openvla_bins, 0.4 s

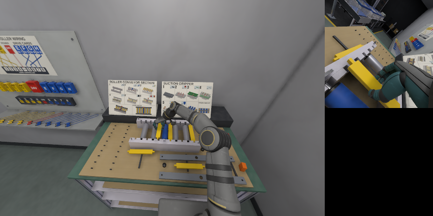R -23 148 781, 0 80 60, -99 -6 9, 25, tips 13 20 104, 18 58 106, 3 58 105. Base. Camera 714, 0 -80 -60

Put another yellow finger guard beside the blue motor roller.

129 129 131 127 125 126 32 128 128 128 128 128 128 128 128 128 128 128 128
